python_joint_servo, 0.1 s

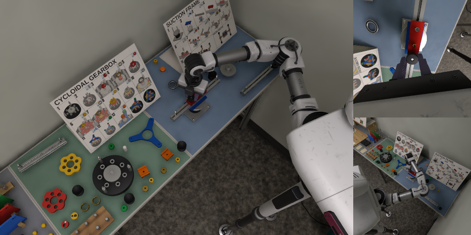R joints 23 96 -85 108 -83 93 -48, 648 246 150, 0 -1 -100, -73 -68 0, 31. Torso joints 681. Base. Camera 79 569 1227, 41 -18 -89, -39 -92 1
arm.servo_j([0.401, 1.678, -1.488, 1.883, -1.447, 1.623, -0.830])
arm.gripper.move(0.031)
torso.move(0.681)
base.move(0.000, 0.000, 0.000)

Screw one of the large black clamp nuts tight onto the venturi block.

arm.servo_j([0.400, 1.703, -1.507, 1.882, -1.430, 1.592, -0.321])
arm.gripper.move(0.000)
